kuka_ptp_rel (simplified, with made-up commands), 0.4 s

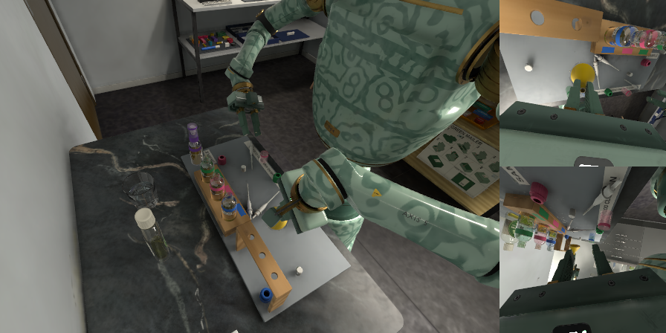R joints 5 61 -33 124 106 -41 103, 334 -142 112, 20 85 -49, -92 -1 -39, 36. L joints 71 52 -81 116 103 -81 78, 414 157 134, 0 -34 -94, -12 -93 33, 11. Torso joints 322. Base. Camera 645 369 607, -35 -57 -74, -88 47 6

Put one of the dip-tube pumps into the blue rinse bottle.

R: PTP_REL {A1 -3.52, A2 3.91, A3 -1.58, A4 2.61, A5 -14.64, A6 6.55, A7 22.64}
L: PTP_REL {A1 4.90, A2 -5.49, A3 -7.13, A4 -3.10, A5 -0.88, A6 -13.79, A7 9.34}
L: GRIP(8.3)
